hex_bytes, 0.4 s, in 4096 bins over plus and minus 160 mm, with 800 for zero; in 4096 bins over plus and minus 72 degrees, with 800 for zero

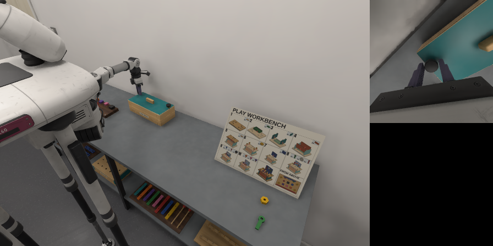R -354 716 1325, 0 100 -1, 47 -1 -88, 37. Base. Camera 1651, -2 61 80, 100 3 0

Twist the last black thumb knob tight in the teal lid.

800800800800800806CC7800800800
